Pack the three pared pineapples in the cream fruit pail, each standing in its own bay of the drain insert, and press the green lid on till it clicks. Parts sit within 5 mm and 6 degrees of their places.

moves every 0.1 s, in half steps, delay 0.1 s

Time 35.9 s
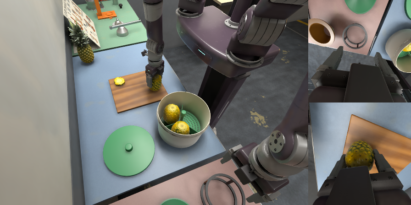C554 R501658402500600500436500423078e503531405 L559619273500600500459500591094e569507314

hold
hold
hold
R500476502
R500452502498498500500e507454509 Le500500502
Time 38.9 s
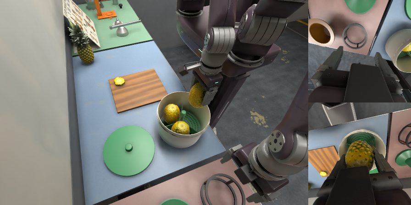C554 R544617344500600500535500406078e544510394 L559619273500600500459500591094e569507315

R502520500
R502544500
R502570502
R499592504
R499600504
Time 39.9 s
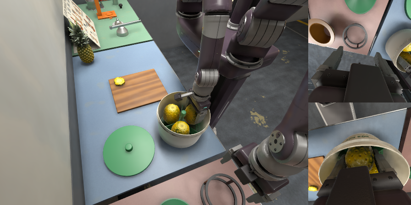C554 R544651344500600501535500406078e544535382 L559619273500600500459500591094e569508316

R500516502
hold
hold
hold
hold
R501474504 L480500513500498500468
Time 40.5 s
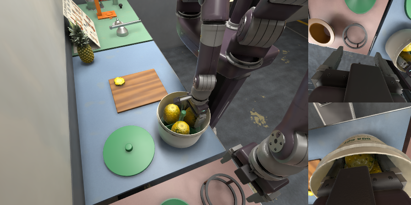C554 R544656344500600500535500406092e544539381 L559619273500600500459500591094e569508315

R501446504 L456504523500494500500
R500420502 L434508534500492500500
R497406506 L419512539500490500500
R489406520502502500500 L410512544500490502500
R479418539502504500500 L407512546500490502500
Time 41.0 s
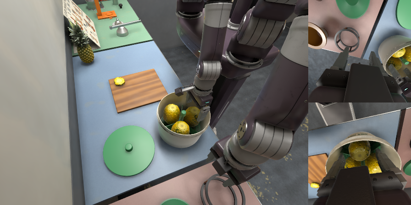C554 R543637345500600499534499406092e543522388 L543622280501600500453500588062e558509319

R466442561502508500500 L409512546500488502500
R453466579502512500500 L410514544500488502500
R445480588502514500500 L408514544500490502500
R445486592502514500500 L407512546502490502500
R444488594502514500500 L407512546502488502500
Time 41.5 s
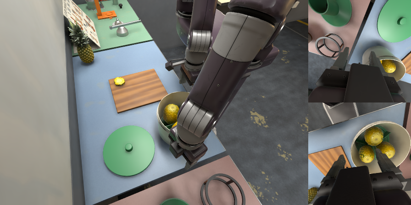C554 R533626361500600499526499404092e537509399 L520626291501600500445501583062e546512323

R446490593502514500500 L410514544500488502500
R446490593502514502500 L410514544499490504500
R445490592502514502500 L409516546501490504500
R445488592502514500500 L414524545502488502500
R446488593502516500500 L416534541500488502500
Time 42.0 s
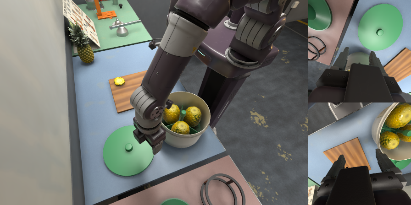C554 R519623386500600499513499401092e528502412 L495630303501600500436500577062e531519330

R446490595502516502500 L425550537500488502500
R446490593504514503500 L436566530500490502500
R447490589504514501500 L454580523500490502500
R450490583502514500500 L469586515499490504500
R463492565502510502500 L484574510499492504500
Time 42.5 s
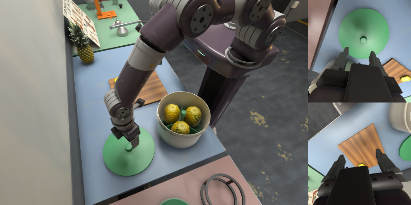C554 R502620413501600499498499400092e517496431 L476649312501600500427501569062e516541334

R477496545504506503500 L495556503500494502500
R490498525 L502530500500496502500
hold
hold
hold
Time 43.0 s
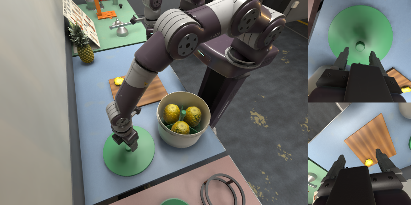C554 R498619421500600500494500400092e516496434 L475659313500600500424500566062e514548333

L500498500
hold
R500498500
hold
R502500500
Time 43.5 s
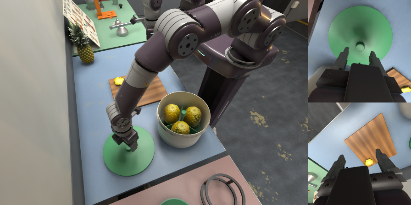C554 R498619421500600500495500400092e516496434 L474659313500600500424500566062e514548333

R502500500
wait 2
L500514500
L498532500
L498538500
L500536502
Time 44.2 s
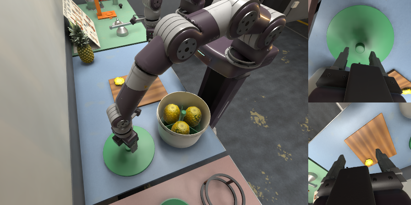C554 R498619421500600500495500400092e516496434 L474662313500600500424500566062e514552333

L502532502
L502524500
L502512500
hold
hold
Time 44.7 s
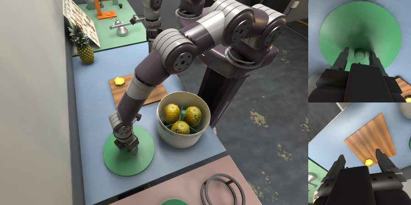C554 R498619421500600500495500400092e516496434 L474671313500600500424500566062e513559333

L502498502500500500460
L502498502500500500460
L500498500500500500460
L502498500500500500467
hold
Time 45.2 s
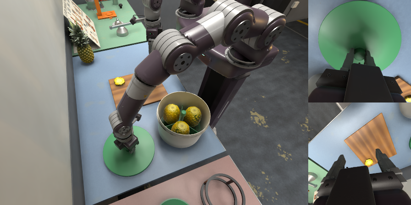C554 R498619421500600500495500400092e516496434 L474671313500600500424500566032e513559333

hold
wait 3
L500474500500496502500
L500446500500492502500
L502422502500482500500
L504406503500474498500
